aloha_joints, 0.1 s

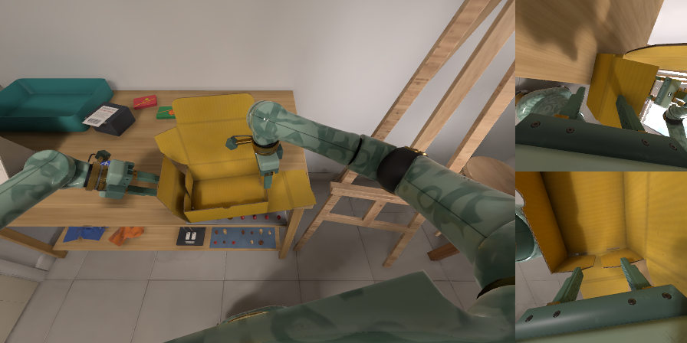R joints 59 24 -64 90 97 -121 8, 484 -119 88, 2 -1 -100, 100 -1 2, 69. L joints 55 48 -64 81 133 -69 27, 504 189 99, 5 -76 -65, -5 -65 76, 57. Torso joints 358. Base. Head -13 53. Camera 128 -16 586, 59 -14 -79, -23 -97 0
[0.956, 0.846, -1.122, 1.411, 2.325, -1.202, 0.472, 0.52, 1.033, 0.417, -1.112, 1.579, 1.690, -2.112, 0.147, 0.63, 0.358, 0.000, 0.000, 0.000, -0.230, 0.921]

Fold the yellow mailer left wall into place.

[0.957, 0.822, -1.129, 1.460, 2.255, -1.130, 0.518, 0.56, 1.020, 0.406, -1.109, 1.541, 1.680, -2.097, 0.114, 0.64, 0.357, 0.000, 0.000, 0.000, -0.230, 0.919]
